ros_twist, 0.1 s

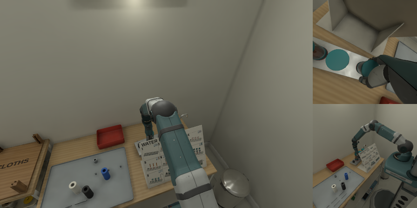R 686 -24 140, 58 -16 -80, -77 21 -60, 68, tips 18 46 123, 23 128 112, 3 129 120. Base. Camera 21 146 940, 74 -25 -62, -32 -95 0

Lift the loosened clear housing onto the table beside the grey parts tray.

twist: {linear: {x: -0.004, y: 0.002, z: 0.003}, angular: {x: 0.00, y: 0.00, z: 0.03}}
gripper: {position: 0.053}
thumb: {thumb_x: 0.000, thumb_y: 0.000, thumb_z: 0.000}
index: {index_x: 0.000, index_y: 0.000, index_z: 0.000}
middle: {middle_x: 0.000, middle_y: 0.000, middle_z: 0.000}
cmd_vel: {linear: {x: 0.000, y: 0.000}, angular: {z: 0.00}}
